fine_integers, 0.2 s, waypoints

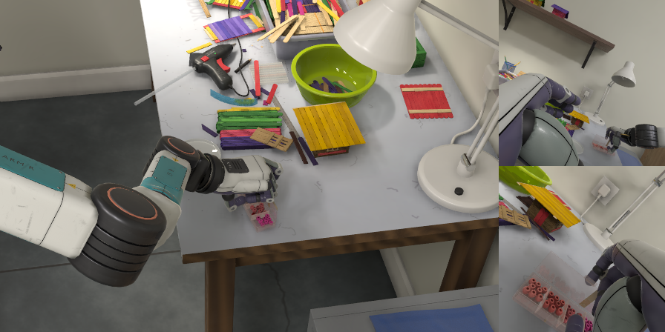R 578 -419 32, 27 -17 -95, 79 -52 32, 20, tips 17 21 105, 17 75 105, 6 36 87, -9 32 78, -18 32 71. L 393 64 221, -12 -96 -25, -92 20 -33, 93, tips 15 10 122, 21 -103 119, 4 -105 123, -13 -106 119, -28 -102 98. Camera -284 -943 1097, 60 38 -70, 57 -82 4
57797,-41870,3245,25034,13582,2278,1978,1658,2081,10517,1680,7487,10545,607,3630,8673,-850,3161,7829,-1846,3201,7076,39268,6429,22079,10583,-17225,12167,9310,1497,975,12201,2128,-10340,11906,397,-10490,12290,-1256,-10562,11937,-2836,-10150,9842

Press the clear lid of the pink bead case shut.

56609,-41039,3095,25219,13700,2087,1991,1645,2083,10517,1668,7485,10536,601,3637,8672,-863,3144,7729,-1804,3234,7067,39302,6395,22082,10585,-17227,12168,9310,1497,975,12201,2128,-10339,11906,397,-10490,12291,-1256,-10562,11937,-2836,-10150,9842
